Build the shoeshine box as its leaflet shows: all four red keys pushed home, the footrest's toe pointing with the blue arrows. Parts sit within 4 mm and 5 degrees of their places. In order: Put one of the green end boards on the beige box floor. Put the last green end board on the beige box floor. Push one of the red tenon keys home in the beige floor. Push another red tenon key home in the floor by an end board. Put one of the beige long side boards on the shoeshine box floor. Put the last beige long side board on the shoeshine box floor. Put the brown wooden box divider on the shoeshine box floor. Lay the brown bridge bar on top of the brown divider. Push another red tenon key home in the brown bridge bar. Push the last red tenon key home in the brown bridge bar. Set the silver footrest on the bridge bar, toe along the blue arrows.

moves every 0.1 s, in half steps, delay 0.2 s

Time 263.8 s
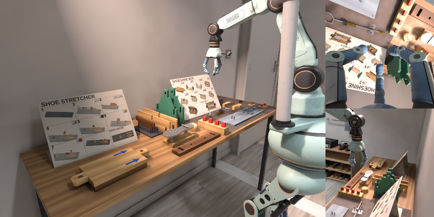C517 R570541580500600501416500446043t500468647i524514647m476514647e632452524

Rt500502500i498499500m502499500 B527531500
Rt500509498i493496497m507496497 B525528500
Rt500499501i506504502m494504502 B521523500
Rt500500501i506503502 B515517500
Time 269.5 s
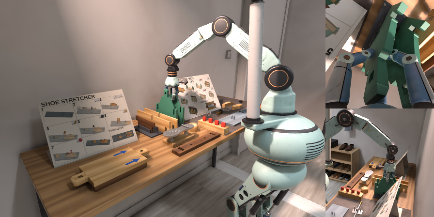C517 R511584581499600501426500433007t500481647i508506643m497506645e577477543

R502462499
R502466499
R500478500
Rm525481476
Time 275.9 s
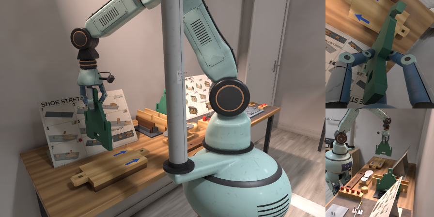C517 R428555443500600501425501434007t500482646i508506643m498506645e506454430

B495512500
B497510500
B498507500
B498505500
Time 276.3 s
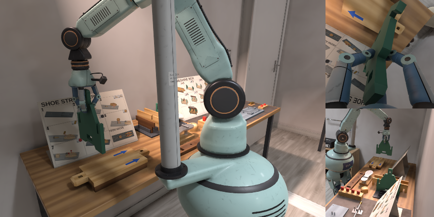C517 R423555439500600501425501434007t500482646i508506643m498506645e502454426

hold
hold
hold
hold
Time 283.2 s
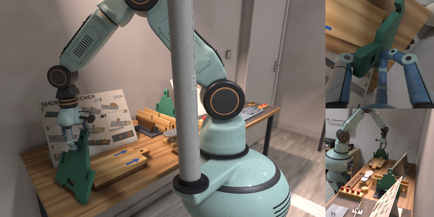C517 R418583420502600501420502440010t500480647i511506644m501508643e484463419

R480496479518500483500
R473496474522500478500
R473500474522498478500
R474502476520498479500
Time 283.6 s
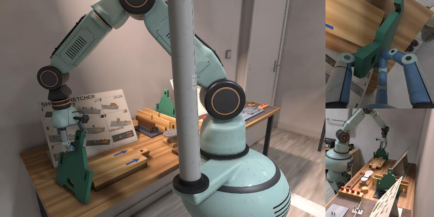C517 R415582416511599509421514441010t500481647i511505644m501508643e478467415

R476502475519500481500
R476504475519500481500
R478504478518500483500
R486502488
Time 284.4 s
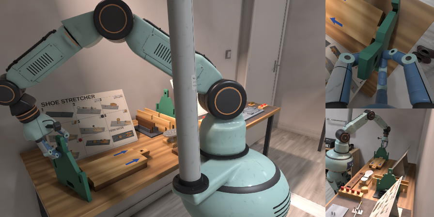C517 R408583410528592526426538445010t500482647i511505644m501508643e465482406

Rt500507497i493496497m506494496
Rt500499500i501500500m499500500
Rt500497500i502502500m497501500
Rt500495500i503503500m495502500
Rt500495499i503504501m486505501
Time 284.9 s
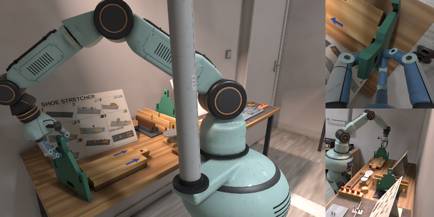C517 R408583410528592526426538445013t500479647i513506645m500509644e465482406

Ri504503501m485505502
Rt500501499i504503501m486501502
R500500500498498501500t500503500i503502501m491499502
R504504500491490505500
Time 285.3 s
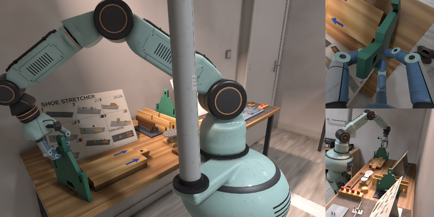C517 R408583410528592526426539445026t500475646i517510645m486513646e465482406

R511508498482480513500t500502499i498499500m501496499
R516510495474470518500t500505498i494496498m506494497
R517510494470466520500t500503498i495497498
R516510495475472517500m504497499
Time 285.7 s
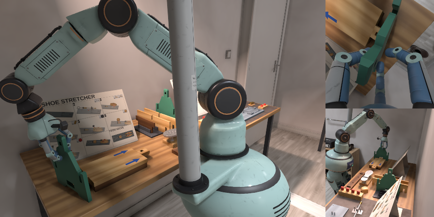C517 R410585409517597518432525431024t500478646i516509646m484510645e471475408

R511508498484482512500t500503499i496498499m504497499
R504504500492490507500t500511496i488493494m512492494
Rt500519491i479488486m521487485
Rt500522488i478486483m522486482
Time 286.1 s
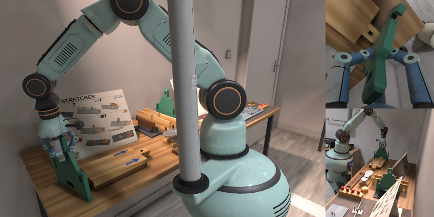C517 R412587408506600507442509419013t500481645i511507644m490507644e476469412

R499498498t500523487i482486486m518486485
R490498492t500522488i481487485m519486485
R485496486498502501500
R484492489495512503500m519486484
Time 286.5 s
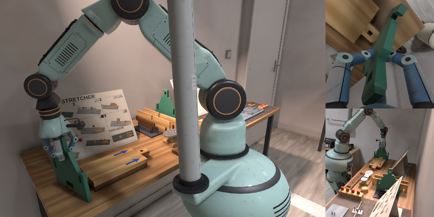C517 R411586407505600507443509419007t500482645i506506642m495506642e476470411

R486486497494524506500
R489484504492528507500
R492486507491526508500
R496490505494518506500
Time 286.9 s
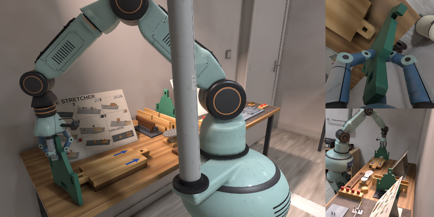C517 R408584406502600502431503428007t500482645i506506642m495506642e476469412

hold
hold
R500500500
R502500503
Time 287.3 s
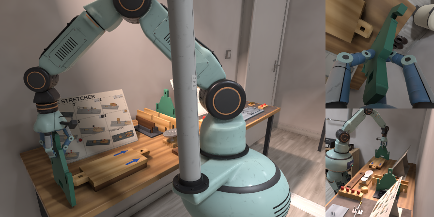C517 R407583407500600500426500433007t500482645i506506642m495506642e477468413

R508508509502500499500
R516514516
R522514522501500497500
R523508523
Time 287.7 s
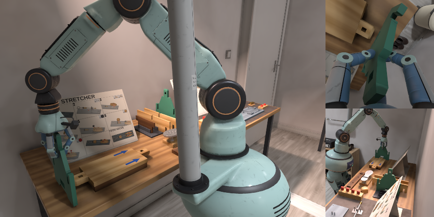C517 R409585408500600500426501433007t500482645i506506642m495506642e477468414

R526504524
R525500522
R525498522
R526498524
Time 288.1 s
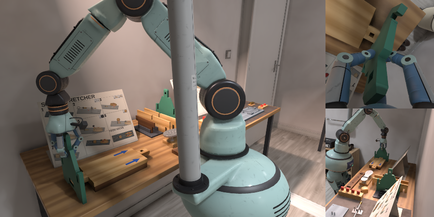C517 R414586414501600500426501433007t500482645i506506642m495506642e480466416

R526498524
R524498521
R514500512
hold
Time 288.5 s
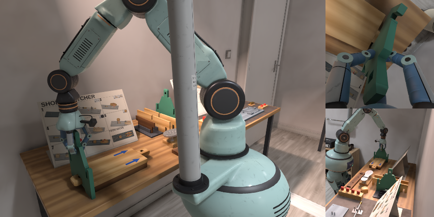C517 R420586419501600500426501433007t500482645i506506642m495506642e483464419

hold
hold
Rt500511495i490493493m510492493
Rt500499500i499500500m501500500
Rt500498500i502501500m498501500
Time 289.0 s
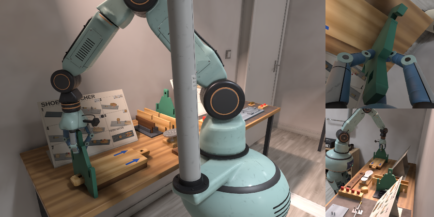C517 R420586419501600500426501433008t500482645i506506642m495507642e483463419

Rt500496500i503502500m497502500
Rt500494500i509504501m490505501
Rt500492501i511505503m488505503
Rt500496501i511504503m488504503
Rt500499501i508503503m491502503
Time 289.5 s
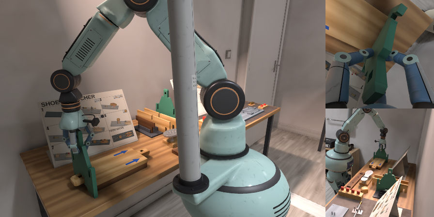C517 R420586419501600501426501433020t500476645i511509643m489510643e483463419

R500482500i505501502
R500452500i503501501m497501501
R500426500500502500500
R500412500i502500500
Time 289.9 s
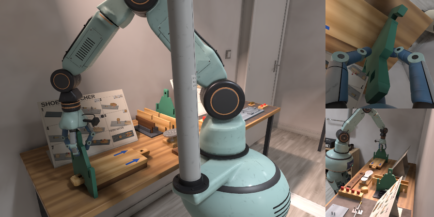C517 R420583419501600501426501433035t500473646i521513646m479513646e486461419

R505412513500510500500i501500500m499500500
R515416533502524499500
R528432558502536499500
R540450586500544500500
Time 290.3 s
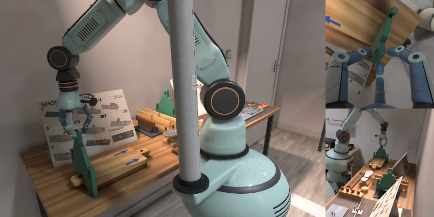C517 R421564421501600501421501438036t500473646i523513646m478513646e497455419

R547468602500550500500
R551482609500554500500
R553492608502556499500
R554494610502560499500
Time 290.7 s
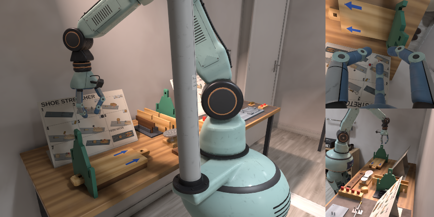C517 R430554440501600500405501469037t500473646i523513646m477513646e507450424

R553496608502562499500
R553498608503566501500
R552498606503568501500
R553498608502570499500
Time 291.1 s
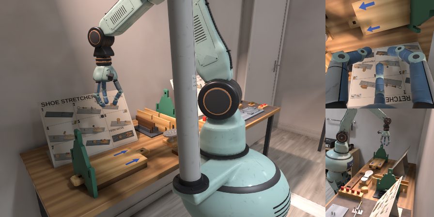C517 R443553465500600500401500515037t500473646i523513646m477513646e512450430

R553498608502572499500
R553498608502572499500
R553498608502574499500
R554500610503576501500
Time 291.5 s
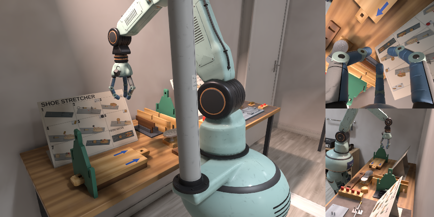C517 R455552488500600500423500564037t500473646i523513646m477513646e514451437

R556500609502574499500
R556500609502572499500
R555502607502570499500
R555504607502568499500
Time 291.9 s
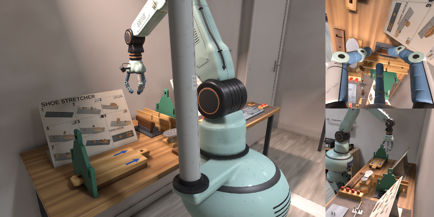C517 R468552513500600500470500596037t500473646i523513646m477513646e514455448

R557504610503568501500
R555506607503564501500
R557508606500558500500
R559512607500554500500
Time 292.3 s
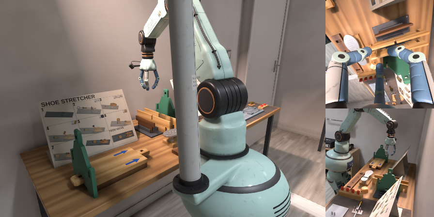C517 R480553536499600500522500598037t500473646i523513646m477513646e516463462

R558516605502550499500
R560522604502546499500
R552526588503538501500
R543530568503532501500
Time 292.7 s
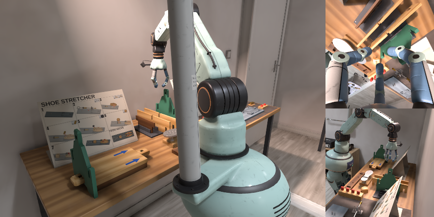C517 R494555559499600500559501581037t500473646i523513646m477513646e519478479

R526522540502518499500
R510510517502508499500
hold
hold
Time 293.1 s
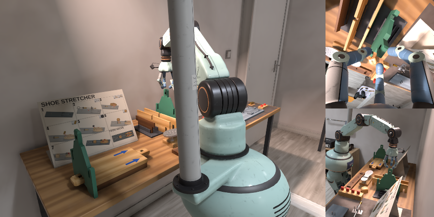C517 R502561572499600500574500567037t500473646i523513646m477513646e521488487

hold
R501522506
R503542510499498498500
R505558509
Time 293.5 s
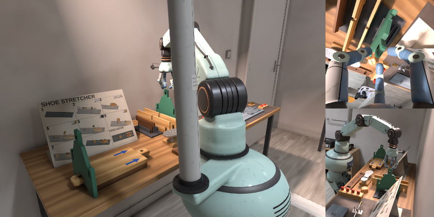C517 R502561572499600501574500567037t500473646i523513646m477513646e521488487

R502564503
R500566500
R500560500
R500552500
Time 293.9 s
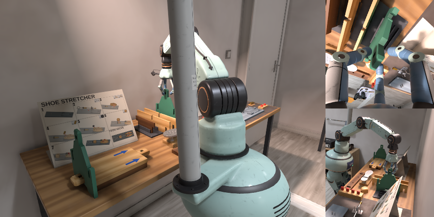C517 R503574573500600500574500567037t500473646i523513646m477513646e521493490

R500536500
R500516500
hold
hold
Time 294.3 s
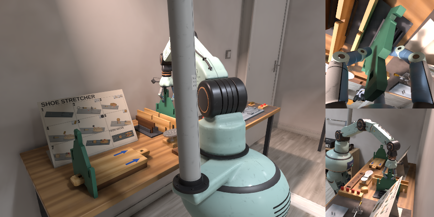C517 R503584573500600500574500568037t500473646i523513646m477513646e520496491

Rt500505500i496498500m504498500
hold
Ri496498500m504498500
Rt500505500i496498500m504498500
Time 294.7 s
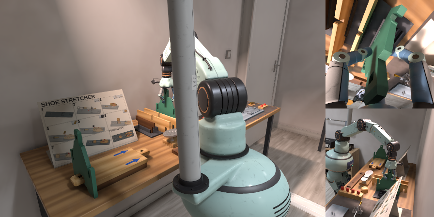C517 R503584573500600500574500568031t500477646i520512646m479512647e521496491

Ri496498500m504498500
Rt500504500i496498500m504498500
Rt500505500i496497500m504497500
Rt500499500i496497500m504497500
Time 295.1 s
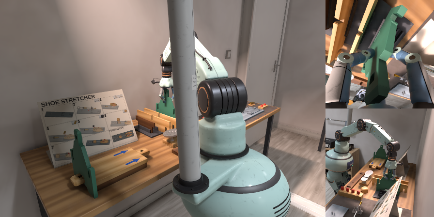C517 R503584573500600500574500568022t500481647i516510647m484510647e521496491

Rt500499500i496497500m500499500
Ri495497499
Ri495497500m498501500
Ri495496500
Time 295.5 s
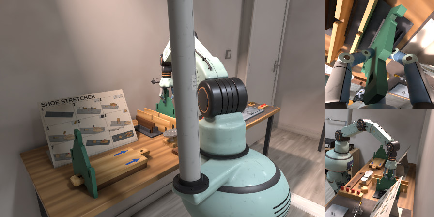C517 R503584573500600500574500568019t500480647i513508647m485509647e521496491

Ri495496500
Rt500506498i494495496m506496497
Rt500516492i484489487m519489489
Rt500525486i475483478m528484480
